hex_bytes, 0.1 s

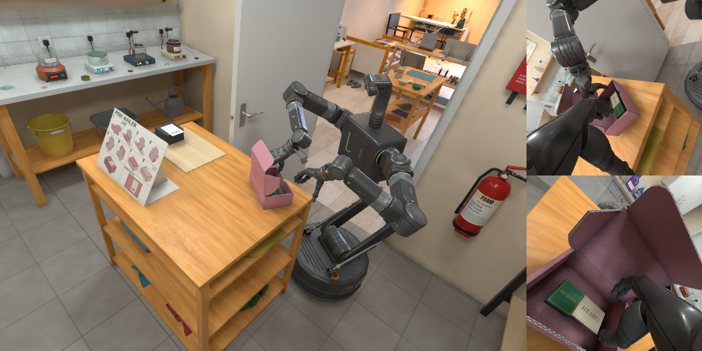R 134 850 1154, -10 97 22, -94 -2 -33, 63, tips 15 7 124, 24 85 125, 7 85 125, -10 40 66, -22 39 60. L 275 785 959, -25 97 -7, 34 2 -94, 96, tips 15 12 123, 21 -105 124, 4 -106 125, -12 -107 122, -28 -103 103. Base. Camera 1807, 7 60 79, 99 -11 0

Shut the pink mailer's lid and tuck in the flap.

8048027FB800800800578800800800800800800800800800800800800800800800800800800800800800014800800800800800800800800800800800800800800800800800800
